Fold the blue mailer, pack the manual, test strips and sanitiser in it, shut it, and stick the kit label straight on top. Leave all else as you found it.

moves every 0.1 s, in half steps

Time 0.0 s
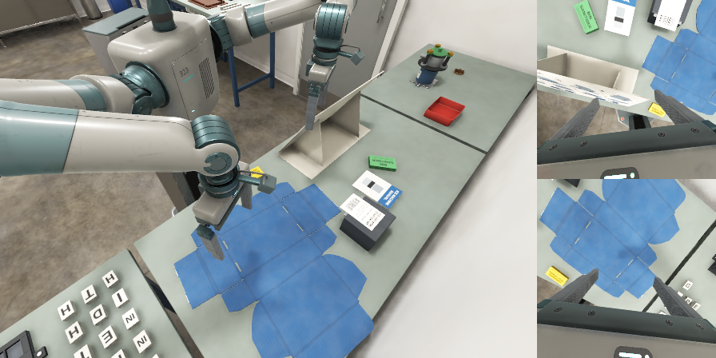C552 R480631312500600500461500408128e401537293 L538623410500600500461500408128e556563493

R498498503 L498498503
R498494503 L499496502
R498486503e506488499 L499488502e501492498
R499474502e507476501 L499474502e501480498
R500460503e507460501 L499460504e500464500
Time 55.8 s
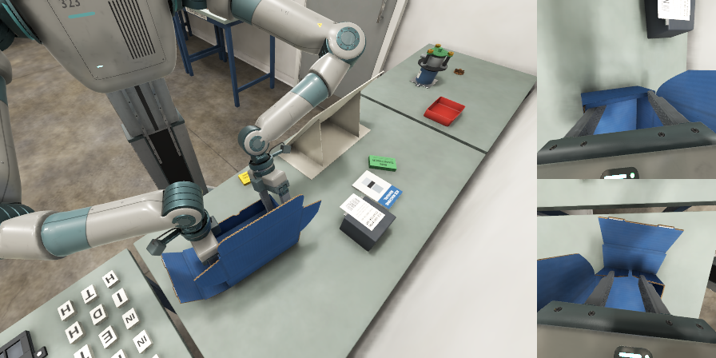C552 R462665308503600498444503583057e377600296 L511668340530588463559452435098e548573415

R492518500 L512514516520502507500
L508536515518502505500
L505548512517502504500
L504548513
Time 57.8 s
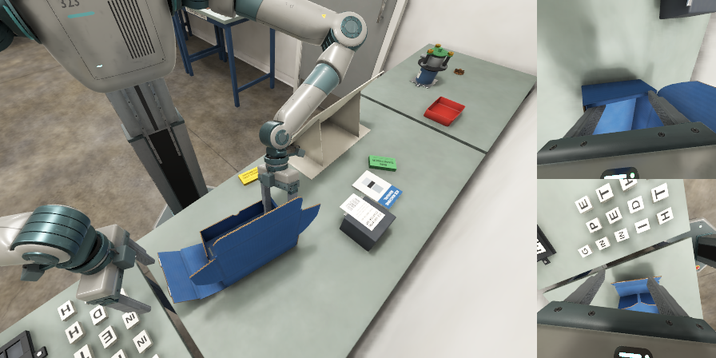C552 R430651287512599500478503597098e338593290 L509669338506587450566459437099e553572431

R479610489
R494592497
R500558500
hold
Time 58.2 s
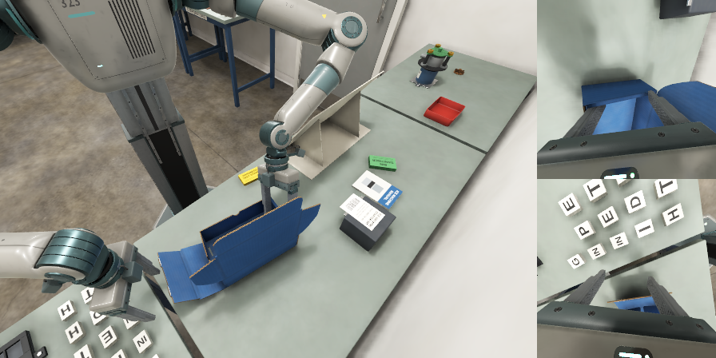C552 R427667285512599500481502598098e335599294 L509669338506586450566459437099e553572431

R499510501
hold
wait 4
R500500497
hold
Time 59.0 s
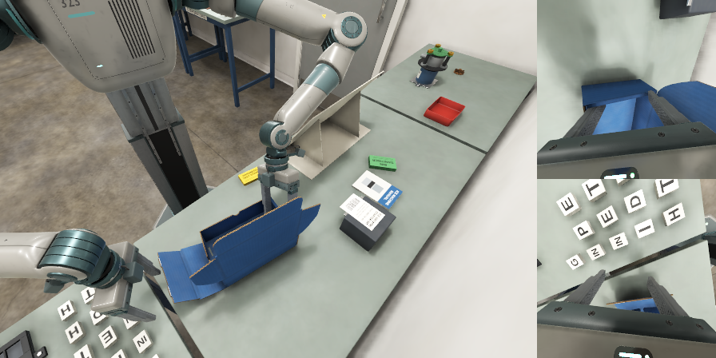C552 R427668285512599500481503598098e334600294 L509669338506586450566459437099e553572431

hold
hold
hold
R499506520500506500500
R502510538500510500500
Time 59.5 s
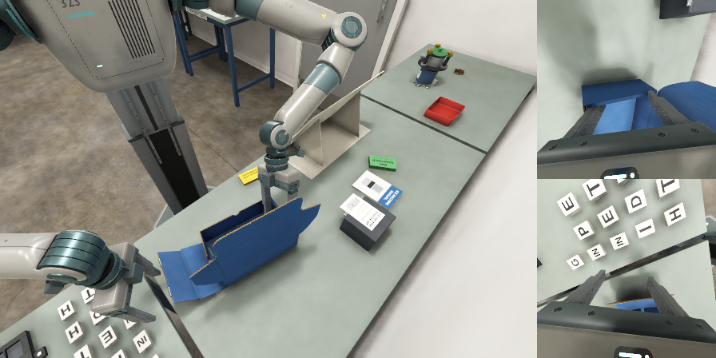C552 R427668285512599500482503598098e335600294 L509669338506586450566459437099e553572431

R522500551
R543480550
R560464545
R570458547
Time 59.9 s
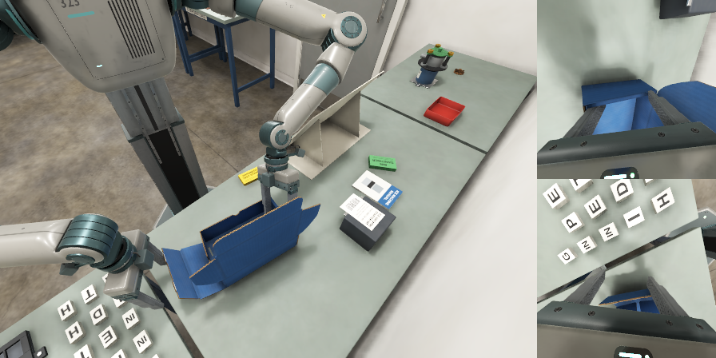C552 R432666293512599499486503599097e339602295 L509669338506586450566459437099e553572431

R583454552
R594454558
R602468564
R607486567
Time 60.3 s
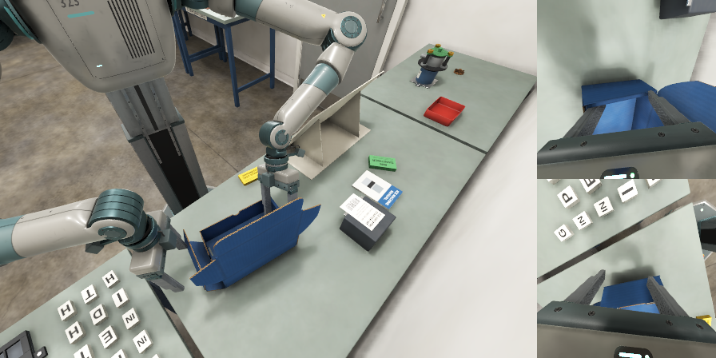C552 R446659301512599500485502599097e354603295 L509669338506586450566459437099e553572431

R596500561
R583508552499502499500
R566518537491508502500
R553524522485512508500
